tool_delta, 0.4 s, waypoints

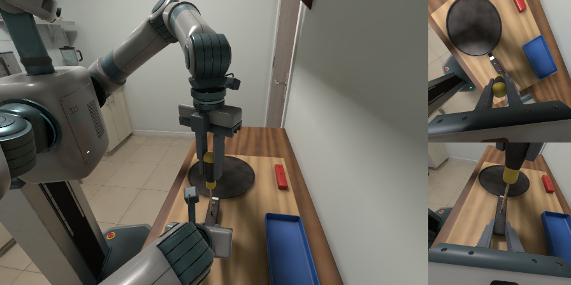R -24 455 346, 10 71 70, 99 0 -15, 29. L -15 298 389, -1 100 0, 85 1 -52, 29. Base. Camera 505, -1 49 87, 100 2 0

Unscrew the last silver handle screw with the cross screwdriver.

R500500499500499500471 L499501494500500569471 B500500500
